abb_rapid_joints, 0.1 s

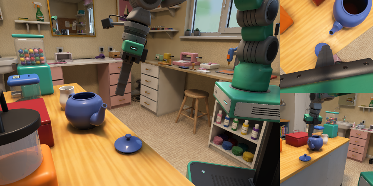R joints -41 23 21 66 11 56 11, 556 350 169, 24 9 -97, 33 -94 0, 0. Torso joints 445. Camera 411 799 319, 18 -93 -32, -98 -19 2
MoveAbsJ [-40.6,23.3,21.0,65.8,10.9,55.9,11.3], vmax, fine, tool0;
g_MoveTo 0.0;
Set_torso [444.9];

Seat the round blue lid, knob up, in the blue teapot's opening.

MoveAbsJ [-41.2,22.5,21.7,67.1,10.7,54.8,12.2], vmax, fine, tool0;
g_MoveTo 40.0;
